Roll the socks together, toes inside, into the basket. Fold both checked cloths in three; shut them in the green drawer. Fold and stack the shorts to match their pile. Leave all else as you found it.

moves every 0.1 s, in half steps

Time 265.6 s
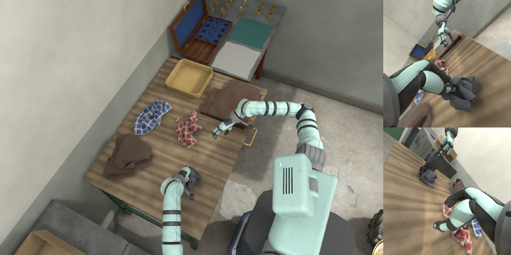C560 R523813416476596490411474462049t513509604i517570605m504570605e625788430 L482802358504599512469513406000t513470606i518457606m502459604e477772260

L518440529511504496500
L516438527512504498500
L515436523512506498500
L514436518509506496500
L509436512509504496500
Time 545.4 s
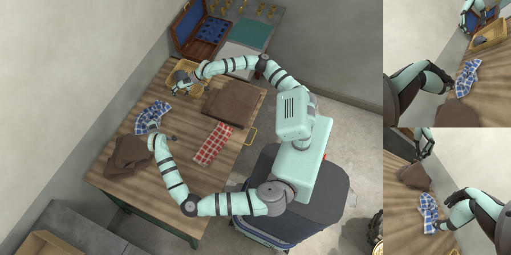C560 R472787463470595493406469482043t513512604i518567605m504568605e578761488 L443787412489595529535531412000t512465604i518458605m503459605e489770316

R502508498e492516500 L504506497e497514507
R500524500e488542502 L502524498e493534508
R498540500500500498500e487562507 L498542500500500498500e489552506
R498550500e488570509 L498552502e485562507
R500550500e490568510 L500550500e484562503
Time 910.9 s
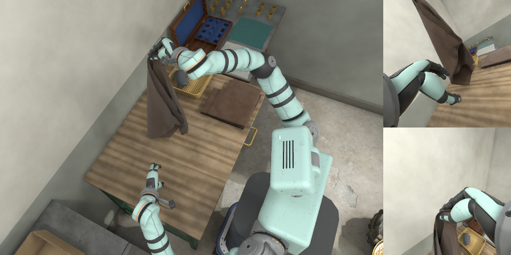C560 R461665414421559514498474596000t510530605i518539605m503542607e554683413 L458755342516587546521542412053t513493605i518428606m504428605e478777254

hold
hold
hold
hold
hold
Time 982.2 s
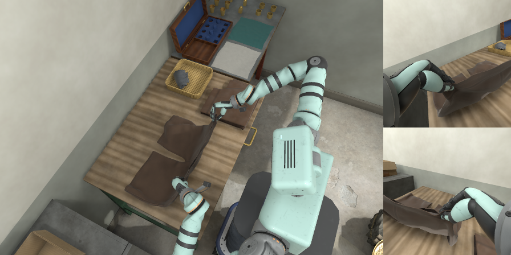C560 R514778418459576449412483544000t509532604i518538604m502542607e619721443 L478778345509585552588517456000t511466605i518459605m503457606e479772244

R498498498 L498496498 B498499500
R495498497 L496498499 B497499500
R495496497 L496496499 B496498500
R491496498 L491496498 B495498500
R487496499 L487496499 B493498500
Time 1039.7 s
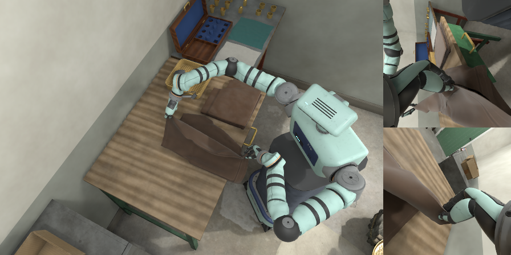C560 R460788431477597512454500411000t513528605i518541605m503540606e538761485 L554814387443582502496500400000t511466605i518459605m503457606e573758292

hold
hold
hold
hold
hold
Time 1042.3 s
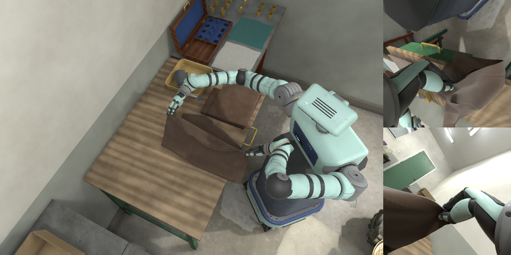C560 R462788436448558438473419447000t513529605i518541605m503541607e557796497 L555815389410541489476431432000t511466605i518459605m504457606e567737323

L504498499
L504498499498502500500
R504496497498500500500
hold
hold
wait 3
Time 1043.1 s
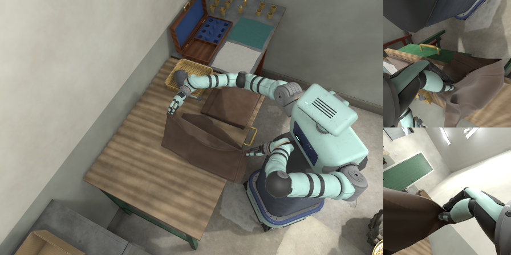C560 R462788436448556436474418449000t513529605i518541605m503541607e557800495 L555815389409541490476429433000t511466605i518459605m504457606e567737325

L504498497
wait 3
R505500503502500500500 L504498501
R508506509504500499500 L504502501
R511512514505500497500 L505504503
R512516516507500496500 L507506505502502500500
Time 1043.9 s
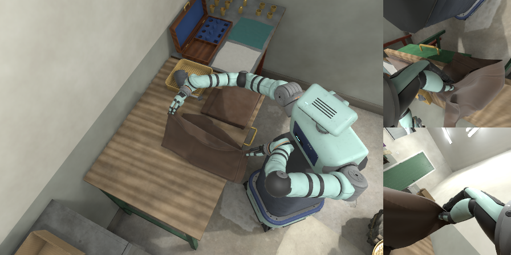C560 R463791438449558437473420447000t513529605i518541605m503541607e559799496 L555816390409541490476429433000t511466605i518459605m504457606e566738326

R512520520507500496500 L507508505
R512522520507500496500 L505508503
R512522520509500496500 L505508505
R514524519509500496500 L507508505502502500500
R514524519509500496500 L507508505
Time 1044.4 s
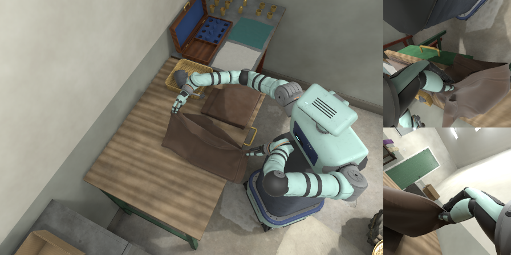C560 R466798444451565442470425441000t513528605i518541605m503541607e562799499 L556819391409541492475431433000t511466605i518459605m504457606e565741327

R512524518509500496500 L505508503
R512524518509500496500 L505508503
R512524518509500494500 L505510503502502500500
R512524518509500494500 L507510503
R512524518509500496500 L507510503502502500500
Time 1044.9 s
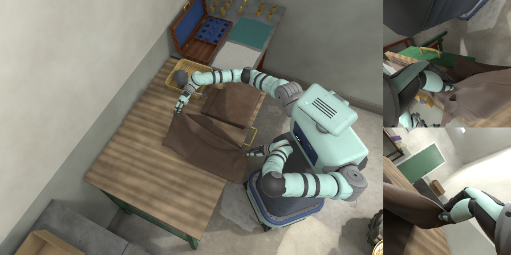C560 R468806450454572448467432435000t513528605i518541605m503541606e565798502 L557823392409542493474431432000t511466605i518459605m504457606e564745328

R512524516511500496500 L505510503
R512526516511500494500 L505508503502502500500
R512526516513500493500 L505508503
R510526516513500493500e502484508 L505510503502502498500
R510526516513500493500 L504510501
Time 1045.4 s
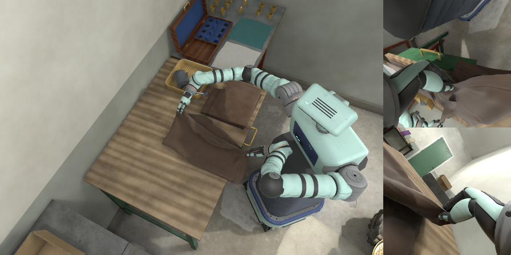C560 R471815455458580456463441428000t513528605i518541605m503540606e567796504 L557826394410543495472433432000t511466605i518459605m504457606e564749328

R511526514513500493500 L504510501
R511526514513500493500 L504512501502502500500
R509526514513500493500 L505512503
R509528514513500493500 L505510503502502498500
R509526514513500493500 L502510502
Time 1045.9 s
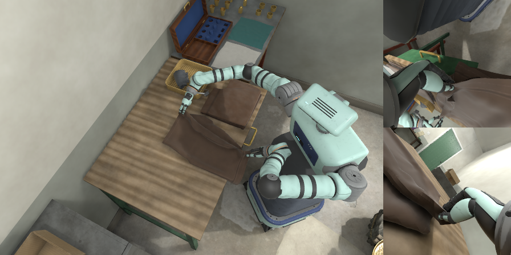C560 R473824460463587466460453422000t513528605i518541605m503540606e568794505 L558830395410544497470434431000t511466605i518459605m504457606e563753328

R509524512511500496500 L502510502502500500500
R508522511511502496500 L504510501504500499500
R508518509509502496500 L504506499502502500500
R505512505507500496500 L502504500
hold
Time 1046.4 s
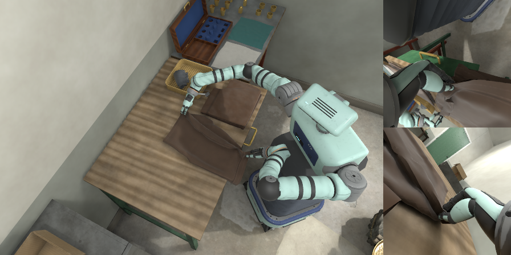C560 R474831463467591475458462418000t513528605i518541605m503540606e568793506 L558833395411545498469435430000t511466605i518459605m504457606e563756327

R502498500
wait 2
Ri497478488m502487492
Rt503527488i498488493m501495495
Rt501506497i500506500m500510499
Rt500490499i500519501m500519500
Rt499486500i499520500m500517500
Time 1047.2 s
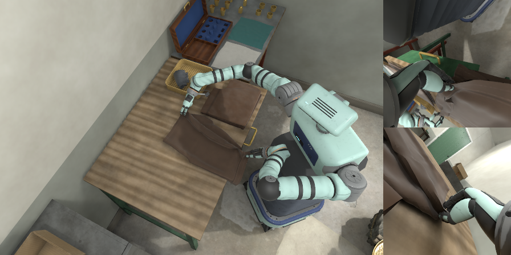C560 R474831463467591475457462418007t513529604i519547605m503550606e568793506 L558833395411545498469435430000t511466605i518459605m504457606e563756327

R504496499t499485500i499517499m500515499
Rt500493500i499508499m500507499
Rt500498500i499502500m500503500
hold
Rm500499500
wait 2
R504496501
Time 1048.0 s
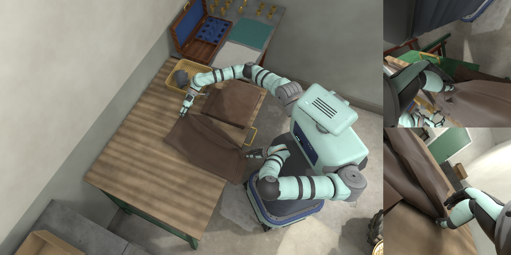C560 R474831463467591475457462418034t513516604i517563605m503562605e568793506 L558833395411545498469435430000t511466605i518459605m504457606e563756327

R505496503
R505494503
R505494503
R505494505
R506494507
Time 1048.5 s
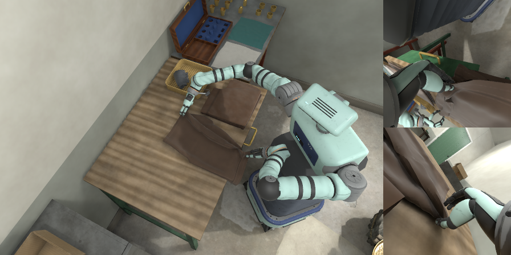C560 R475831465467591475457462418034t513516604i517563605m503562605e569793506 L558833395411545498469435430000t511466605i518459605m504457606e563756327

R508496507
hold
hold
hold
R505486503502500498500
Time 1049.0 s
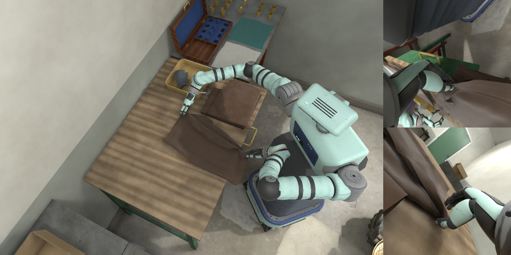C560 R476831466468591475457463418034t513516604i517563605m503562605e569793507 L558833395411545498469435430000t511466605i518459605m504457606e563756327

R508476507505500495500
R512468508509498492500
R514464509510498490500
R513460505512500487500
R512458498513500485500
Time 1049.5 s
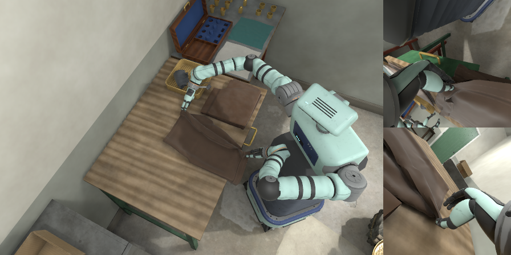C560 R478822468477596484455475414034t513516604i517563605m503562605e569782510 L558833395411545498469435430000t511466605i518459605m504457606e563756327

R512456491514502481500
R514458489514504479500e479438496
R518458488514504479500
R522458487513504477500
R525460484513504477500
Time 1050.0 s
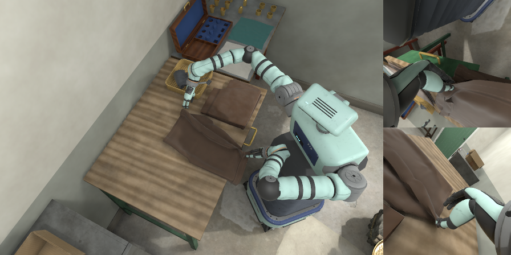C560 R483812466497600498449497414034t513516604i517562605m503562605e564766509 L558833395411545498469435430000t511466605i518459605m504457606e563756327

R527462484514504479500
R529466484514502479500
R527470482512502479500
R523476485509502484500
R518482490506502489500
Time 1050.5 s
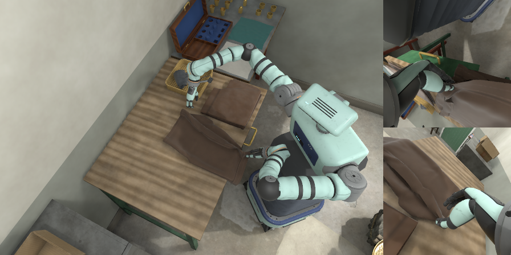C560 R490805462515598509447516416034t513516604i517562605m503562605e561759507 L558833395411545498469435430000t511466605i518459605m504457606e563756327

R513488493
hold
hold
hold
R502500491502500500500t500505500i500495500m500495500
R502502481504500499500
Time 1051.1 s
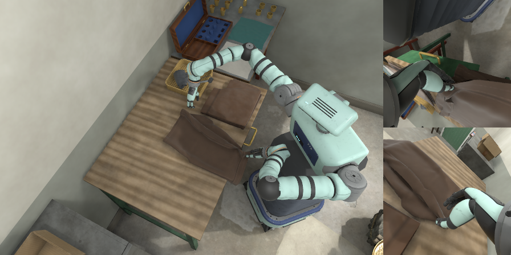C560 R491804461517598510448517417032t513517605i517561605m503561605e561759506 L558833395411545498469435430000t511466605i518459605m504457606e563756327

R502506471506500499500t500505500i500495500m500495500
R503508465508500498500t500504500i500495500m500495500
R504508460508498498500t500504500i500495500m500495500
R502510459508498498500t500504500i501495500m500495500
R501512457510500498500t500504500i501495500m500495500
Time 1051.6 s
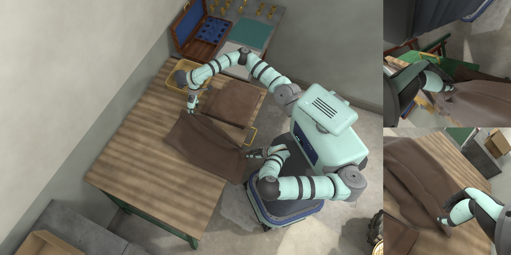C560 R491808452518597517449524418017t513524605i517553605m503553605e555764503 L558833395411545498469435430000t511466605i518459605m504457606e563756327

R503510454510500498500t500505500i500495500m500495500
R503510456508498498500t500505500i500495500m500495500
R503512456508498498500t500505500i500495500m500495500
R503512456508500498500t500505500i500494500m500495500
R501510457510500500500t500505500i500494500m500495500
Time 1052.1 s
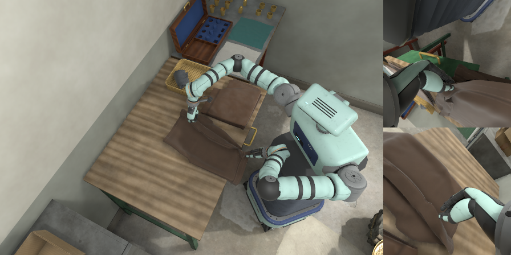C560 R491812440521594526450533420003t513531605i518546606m503545605e547768496 L558833395411545498469435430000t511466605i518459605m504457606e563756327

R501510457510500500500t500505500
R503510456508500498500t500504500m500499500
R503510458508498498500t500509497i499493498m501497499
R502510463508498498500t502519492i498487494m501493497
R502506471506500499500t502520491i498486494
